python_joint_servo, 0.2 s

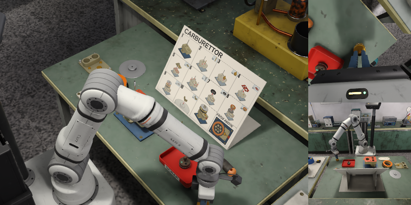R joints 48 17 114 0 50 -6, 361 -341 58, -1 0 -100, -67 -74 0, 10. Torso joints 352. Base. Camera -184 -829 1292, 40 55 -73, 81 -58 0
arm.servo_j([0.845, 0.293, 1.988, -0.006, 0.870, -0.103])
arm.gripper.move(0.010)
torso.move(0.352)
base.move(0.000, 0.000, 0.000)

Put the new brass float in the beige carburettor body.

arm.servo_j([0.808, 0.224, 1.999, -0.006, 0.929, -0.067])
arm.gripper.move(0.000)
